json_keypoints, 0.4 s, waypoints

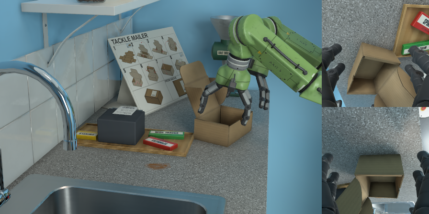R 456 -79 86, 19 34 -92, -96 28 -9, 126, tips 19 -76 146, 18 75 146, -18 75 146, -18 -75 146. L 453 188 120, 24 -14 -96, 96 21 21, 109, tips 18 63 147, 18 -63 147, -18 -63 147, -18 63 147. Base. Camera 121 1423 532, 37 -88 -30, -92 -40 1
{"right": {"points": [433.5, -119.9, 196.6, 525.7, -99.0, 92.8, 386.0, -58.5, 79.5], "thumb": [18.7, -75.8, 145.5], "index": [18.4, 75.5, 145.8], "middle": [-18.4, 75.4, 145.7], "ring": [-18.4, -75.1, 146.0]}, "left": {"points": [424.7, 205.2, 235.2, 514.9, 201.9, 133.1, 391.4, 174.9, 106.6], "thumb": [18.4, 62.5, 147.0], "index": [18.4, -62.7, 147.1], "middle": [-18.4, -62.6, 146.8], "ring": [-18.4, 62.8, 147.0]}, "base": [0.0, 0.0, 0.000]}

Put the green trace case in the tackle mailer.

{"right": {"points": [439.6, -126.1, 179.9, 531.0, -90.3, 79.3, 388.0, -64.0, 64.9], "thumb": [18.7, -76.2, 146.0], "index": [18.4, 75.8, 146.1], "middle": [-18.4, 75.7, 145.6], "ring": [-18.4, -75.5, 145.9]}, "left": {"points": [440.8, 217.2, 235.2, 538.4, 216.2, 134.9, 400.7, 185.7, 104.9], "thumb": [18.4, 70.1, 146.0], "index": [18.4, -70.2, 146.4], "middle": [-18.4, -70.1, 146.1], "ring": [-18.4, 70.2, 146.3]}, "base": [0.0, 0.1, 0.001]}
